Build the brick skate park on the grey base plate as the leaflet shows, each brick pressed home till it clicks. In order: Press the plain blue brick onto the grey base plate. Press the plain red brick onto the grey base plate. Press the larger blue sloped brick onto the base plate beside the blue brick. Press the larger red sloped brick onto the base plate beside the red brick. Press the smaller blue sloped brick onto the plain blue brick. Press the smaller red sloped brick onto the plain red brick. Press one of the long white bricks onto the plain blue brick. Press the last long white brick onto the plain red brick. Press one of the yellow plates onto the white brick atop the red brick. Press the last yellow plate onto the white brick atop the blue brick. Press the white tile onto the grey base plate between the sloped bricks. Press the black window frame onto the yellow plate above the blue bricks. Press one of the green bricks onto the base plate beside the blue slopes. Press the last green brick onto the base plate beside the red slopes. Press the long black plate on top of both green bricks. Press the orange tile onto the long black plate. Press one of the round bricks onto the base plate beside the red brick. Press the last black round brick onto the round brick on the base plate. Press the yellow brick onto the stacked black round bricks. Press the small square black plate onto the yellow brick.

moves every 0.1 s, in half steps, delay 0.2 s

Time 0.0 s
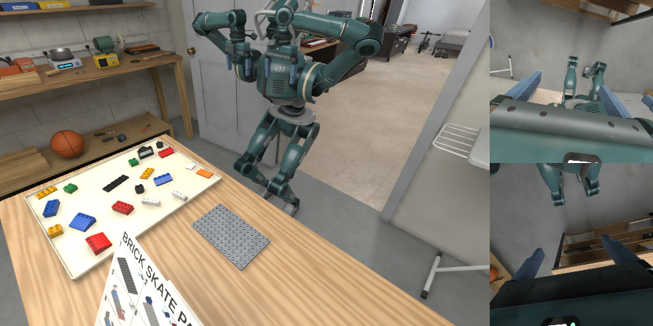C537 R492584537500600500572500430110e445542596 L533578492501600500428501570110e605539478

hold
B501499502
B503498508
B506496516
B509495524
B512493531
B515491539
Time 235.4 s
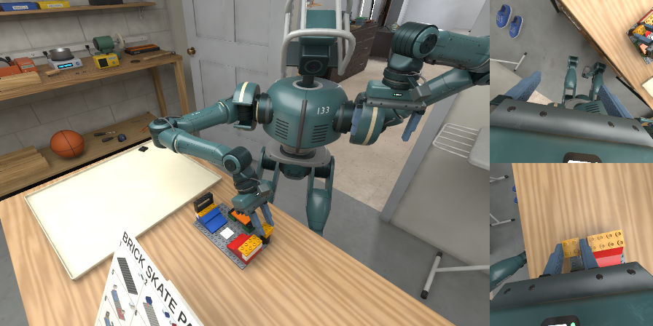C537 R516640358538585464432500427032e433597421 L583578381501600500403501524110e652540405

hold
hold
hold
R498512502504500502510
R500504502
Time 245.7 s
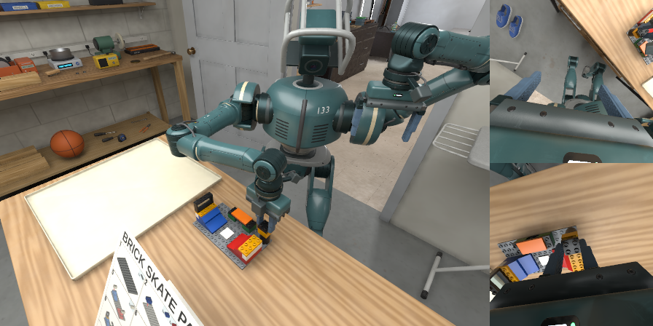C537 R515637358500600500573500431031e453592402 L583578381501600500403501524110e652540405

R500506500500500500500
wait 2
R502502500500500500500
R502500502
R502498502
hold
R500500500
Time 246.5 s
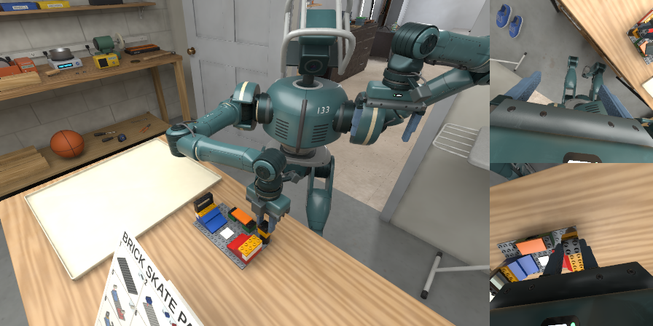C537 R515637358501600500572499431031e453592402 L583578381501600500403501524110e652540405

R500502498
hold
R500502500
hold
hold
hold
R500502502
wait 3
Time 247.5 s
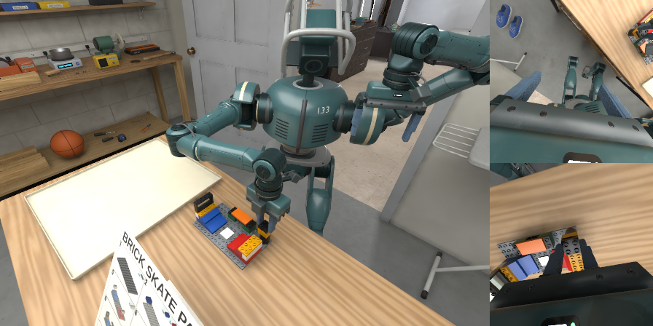C537 R515637359501600499572499431031e453592402 L583578381501600500403501524110e652540405

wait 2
R500502498
hold
R502502498
R502502500
hold
R498500502
hold
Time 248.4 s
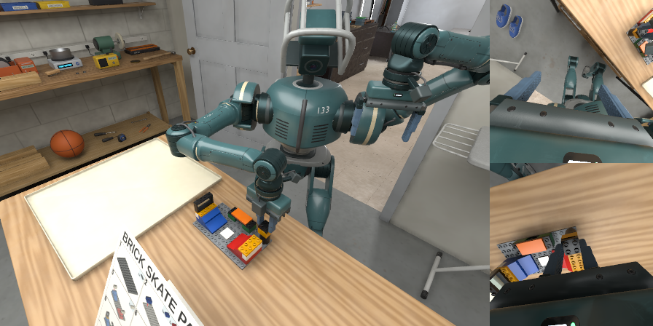C537 R515637358501600500573499431031e453592402 L583578381501600500403501524110e652540405

R498500500
R500500498
R500500496
hold
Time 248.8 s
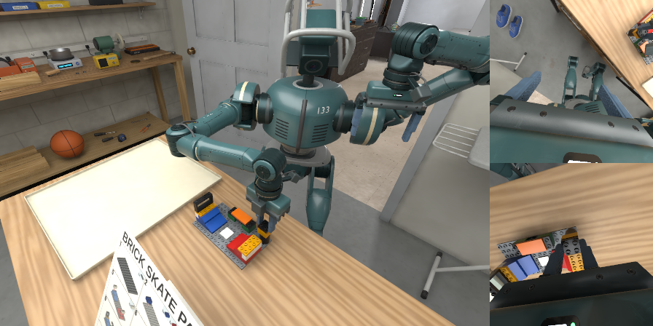C537 R515637359501600500573499431031e453592402 L583578381501600500403501524110e652540405

R500500500
hold
hold
R500502502
R500506502
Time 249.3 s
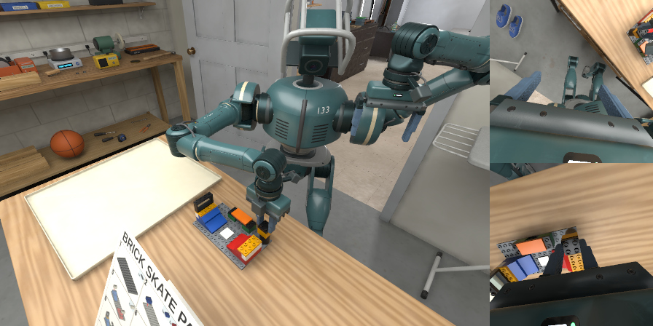C537 R515637358501600500573499431031e453592402 L583578381501600500403501524110e652540405

R500512500
R500518500
R500522500
R500524500
R500528500
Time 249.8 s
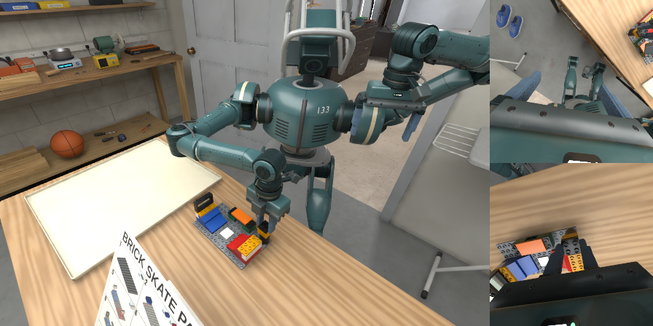C537 R515638358501600499573499431031e453593402 L583578381501600500403501524110e652540405

R500532500
R500532500
R500528500
hold
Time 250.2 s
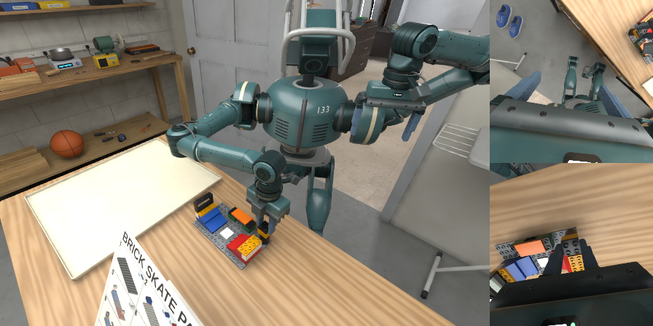C537 R515639358501600499572499431032e453593402 L583578381501600500403501524110e652540405

hold
R500512500500500500510
R500504500
R500498500
R500488500500500500512
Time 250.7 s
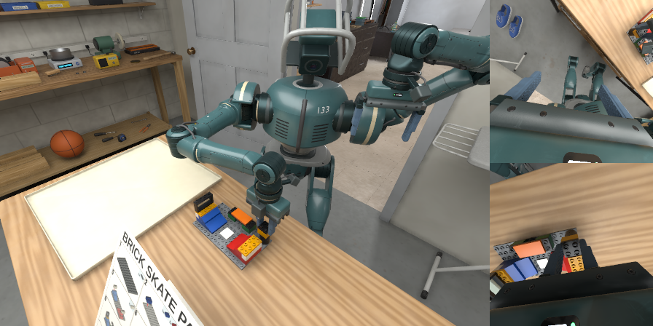C537 R515640359501600499572499431034e453594402 L583578381501600500403501524110e652540405

R500474500
R498456502
R484440514
R468432530500500500507e471462525
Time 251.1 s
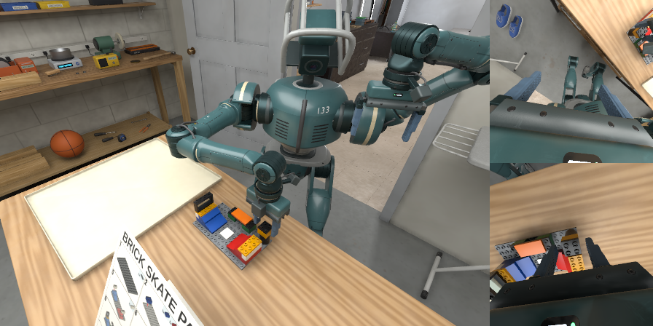C537 R515638358501600499572499431054e453593402 L583578381501600500403501524110e652540405

R450436548e450450546
R436444563e438450563
R436454565e440466565
R445464556
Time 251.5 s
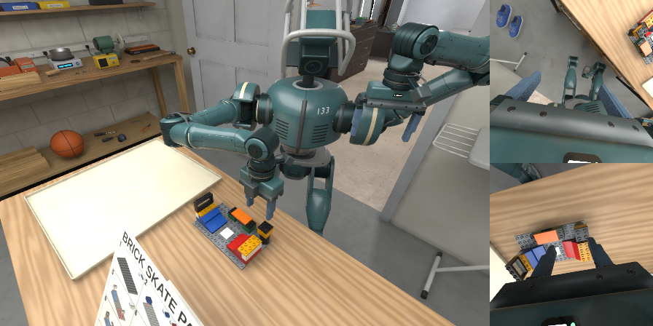C537 R509624364501600499572499431061e447585407 L583578381501600500403501524110e652540405

R461472540
R473478527e480486530
R486488512e490484519
hold
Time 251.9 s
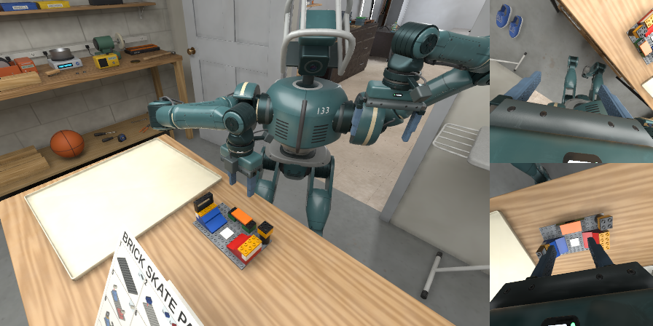C537 R497616376501600499572499431061e437580419 L583578381501600500403501524110e652540405

hold
hold
hold
hold
